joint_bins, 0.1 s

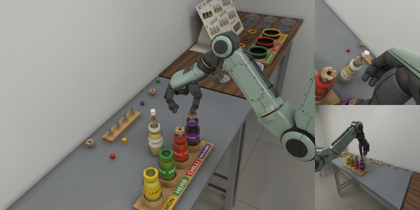R joints 4 -3 135 18 -99 -22, 476 52 192, 0 0 -100, 90 44 0, 40, tips 20 27 148, 31 86 150, 8 86 150, -13 48 79. Torso joints 763. Base. Camera -27 702 810, 56 -58 -59, -75 -66 -6

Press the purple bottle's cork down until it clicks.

128 127 126 128 131 127 89 128 128 128 128 128 128 128 128 128 128 128 128 128 128 128 128
